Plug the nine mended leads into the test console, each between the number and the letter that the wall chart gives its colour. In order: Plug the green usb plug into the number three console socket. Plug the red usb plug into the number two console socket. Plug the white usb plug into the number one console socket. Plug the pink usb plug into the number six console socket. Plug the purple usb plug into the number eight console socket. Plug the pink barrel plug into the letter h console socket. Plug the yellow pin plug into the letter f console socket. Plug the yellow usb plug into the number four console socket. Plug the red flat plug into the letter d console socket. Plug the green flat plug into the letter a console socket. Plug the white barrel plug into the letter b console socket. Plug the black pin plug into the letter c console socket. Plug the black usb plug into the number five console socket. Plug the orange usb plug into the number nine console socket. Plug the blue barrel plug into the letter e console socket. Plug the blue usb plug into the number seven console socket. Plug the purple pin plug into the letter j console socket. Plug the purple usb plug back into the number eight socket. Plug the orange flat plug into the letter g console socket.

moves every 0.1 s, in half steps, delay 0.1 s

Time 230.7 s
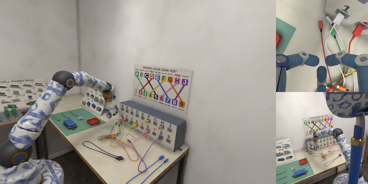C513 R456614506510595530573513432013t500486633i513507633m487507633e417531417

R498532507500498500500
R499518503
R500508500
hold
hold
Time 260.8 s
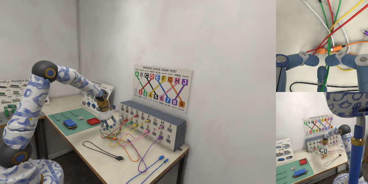C513 R458617470514597520553510416013t500486633i513507633m488507633e406518401

Rm507495501
Rm487507507
Rm485508507
Rm485509507
Rm484509505
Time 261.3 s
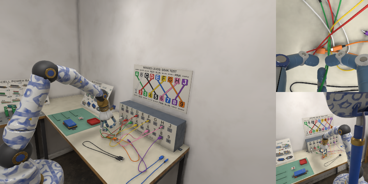C513 R458617470514597520553509416022t500485633i513507633m476514640e406518401

Rm484510504
Rm483510503
Rm483510501
Rm483510500
Rm486508500
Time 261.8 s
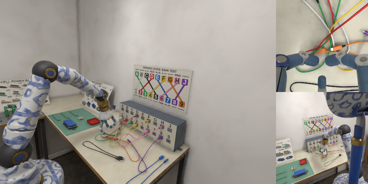C513 R458617470514597520553509416040t500485633i513507633m452528645e406518401

Rm490506500
Rm492504500
Rm493504500
R503500507502498499500m510494502
R508502521502492499500m514492502
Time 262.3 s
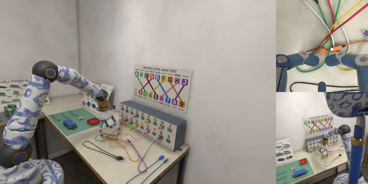C513 R458617471514597520553510416049t500486633i513507633m441534645e406518401

R513502536504486499500
R519502551506482498500m511494500
R521502563507478497500m510494499
R526504569507476497500m510494496
R524502566507476497500m510494492
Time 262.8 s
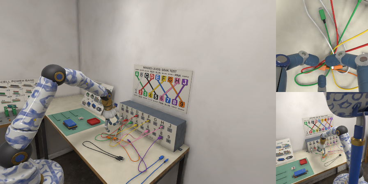C513 R463618485511596526567512427033t500485633i513507633m461522645e413524409

R520502552506482498500m511494487
R511500536506486498500m510494490
R509500524506490498500m510494494
R506500515m509495498
Rm510495499
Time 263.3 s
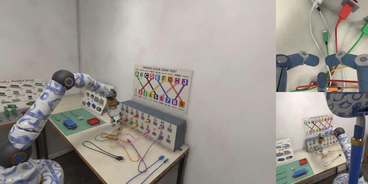C513 R466618495509595531576514436021t500486633i513507633m477513633e418528413

Rt500498500m508495500
Rt500503498i495497497m504498497
Rt500500499i499500500m501499500
Rt500501500i500500501m507496502
Rt500499501m507496501
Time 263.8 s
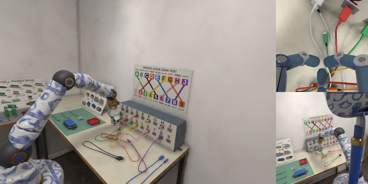C513 R466619495510594531576514436014t500486632i511507632m485509633e418528413

Rm512493491
Rm512493490
Rm512493489
Rm510494488
Rm510494488
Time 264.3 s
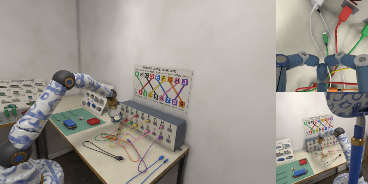C513 R466619495510594531576514436004t500486633i512507633m502499621e418528413

Rm509495487
Rm508496487
Rm507496487
Rm506496489
Rm506496491
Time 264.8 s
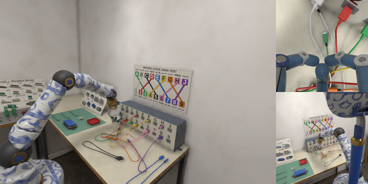C513 R466619495510594531576514436013t500486633i512507633m513492602e418528413

Rm504497493
hold
R503502503493494503500
R512508508482488504500m501500499
R517512511478482504500
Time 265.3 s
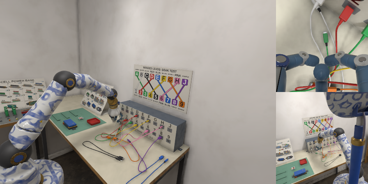C513 R467619496507596526578511438016t500486633i512507633m517489595e420531416

R517512511475482503500
R512522508481486501500
R504540505
R500548500
R499548498500500500500
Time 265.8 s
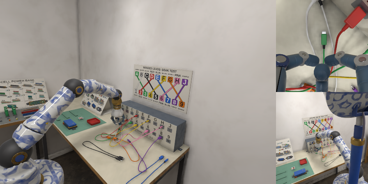C513 R470627497503599514584505445016t500486633i512507633m518490595e424540424

R500542500
R502534499
R504522499
R508508499
R508504499
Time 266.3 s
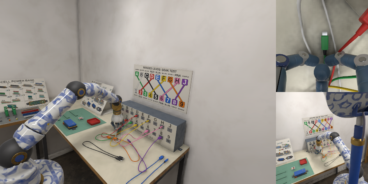C513 R470635497503599514584505446016t500486633i512507633m518490595e426543426

R504508499
R501510504
R501506508
R500504513
R501500515
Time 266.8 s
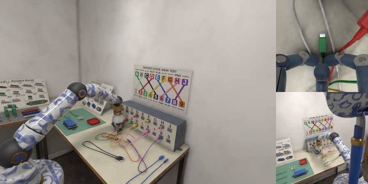C513 R471637498503599514584505446016t500486633i512507633m518490595e427545427

R500502511
R500506506
R501506502i501500500
hold
R500504500
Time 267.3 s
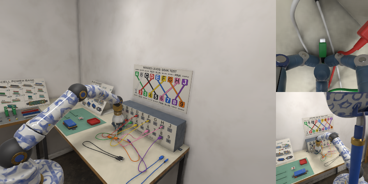C513 R471637500503599514584505446016t500486632i512507633m518490595e427546428

hold
hold
hold
Rt500501501i499499500m497502511
R501502502t500504501i496497500m482510538
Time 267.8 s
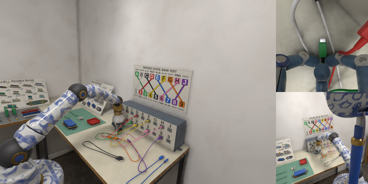C513 R471637500503599514584505446016t500487632i512507633m518490597e427546428

Rt500504501
R501502504t500505500i496497500
Rt500502499i498498498m493504509
Rt500506495i492494493m497501504
R501504502t500510493i487491489m501499501
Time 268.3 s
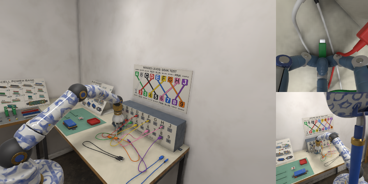C513 R471637500503599514584505446005t500490633i509506633m509495623e427546428

Rt500511492i486490487m502498499
Ri487491488
Ri488491489m501499501
Rt500508494i490492491m502498500
Rm505497492
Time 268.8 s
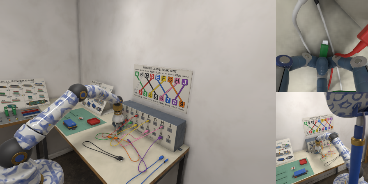C513 R471637501503599514584505446004t500491632i506506632m511494622e427546428

Rm505497492
Rm505497491
Rm505497491
Ri492491492
Rm502499494
